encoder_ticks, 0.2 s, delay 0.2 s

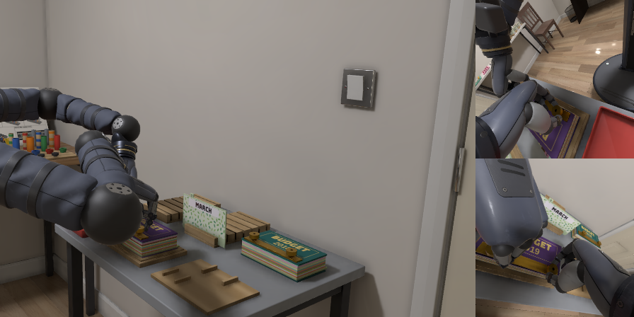R joints 68 41 -76 128 40 -95 81, 470 -112 78, 0 0 -100, 100 -3 0, 6, tips 17 32 123, 15 63 124, 6 43 70, -9 40 62, -21 39 56. L joints 88 29 -96 96 119 -61 -58, 449 6 78, 0 1 -100, 43 90 1, 7, tips 13 -32 123, 16 -63 124, 7 -43 70, -10 -40 62, -21 -39 56. Torso joints 601. Base. Camera 104 -1150 482, 50 84 -21, 86 -51 4
2824,2513,1180,3506,2499,966,2968,6,17,32,123,15,63,124,6,43,70,-9,40,62,-21,39,56,3053,2378,956,3137,3398,1351,1385,7,13,-32,123,16,-63,124,7,-43,70,-10,-40,62,-21,-39,56,601,0,0,2048

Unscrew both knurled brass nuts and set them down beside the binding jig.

2843,2632,1173,3483,2650,1284,2555,0,15,45,119,17,49,121,6,43,65,-10,40,58,-21,40,53,3222,2416,743,3304,3206,1667,1923,0,19,-46,118,18,-48,119,7,-43,66,-10,-41,57,-21,-39,53,601,0,0,2048
